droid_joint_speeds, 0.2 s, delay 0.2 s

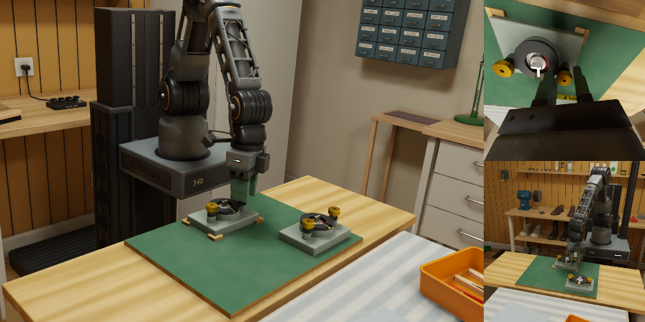R joints 20 19 120 -1 42 -40, 420 -136 73, -1 -1 -100, -34 94 0, 31. Torso joints 478. Base. Camera 1051 -854 482, -63 70 -33, 73 68 6

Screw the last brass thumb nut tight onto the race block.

[0.00, 0.00, 0.00, -0.01, 0.01, -2.24, 0.67, 0.000, 0.000, 0.000, 0.00]
